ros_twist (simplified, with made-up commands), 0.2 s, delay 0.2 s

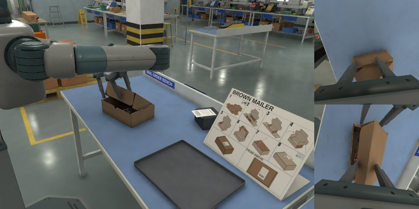R 550 -26 157, 32 2 -95, 94 7 32, 64. L 553 144 91, 3 -28 -96, 100 2 3, 69. Base. Camera -145 -1063 684, 61 67 -43, 74 -67 1

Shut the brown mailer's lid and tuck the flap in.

right_twist: {linear: {x: -0.033, y: -0.004, z: -0.060}, angular: {x: 0.04, y: -0.18, z: -0.01}}
right_gripper: {position: 0.067}
left_twist: {linear: {x: 0.000, y: 0.000, z: 0.000}, angular: {x: 0.00, y: 0.00, z: 0.00}}
left_gripper: {position: 0.070}
cmd_vel: {linear: {x: 0.000, y: 0.000}, angular: {z: 0.00}}
